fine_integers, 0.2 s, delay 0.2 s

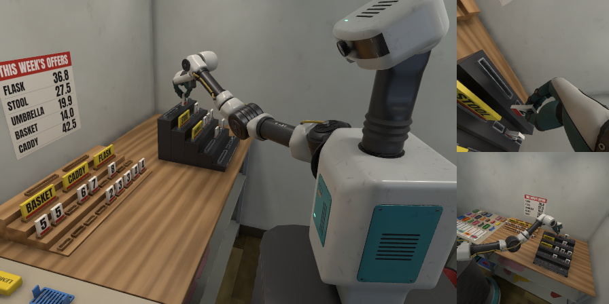R 494 -791 265, -3 -53 -85, 98 -19 9, 3, tips 15 37 124, 24 55 126, 6 55 125, -10 43 56, -22 42 51. Base. Camera 271 435 619, 1 -90 -44, -99 -5 9
49394,-79123,26504,20916,16811,-5089,332,1474,3674,12410,2448,5478,12576,627,5532,12546,-1050,4305,5582,-2190,4173,5119,0,0,0

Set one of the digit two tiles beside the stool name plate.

46059,-82047,21937,20980,17076,-4963,0,1656,4874,11990,2262,4895,12312,611,4872,12260,-1073,4338,5551,-2111,4091,5092,-7,0,-2
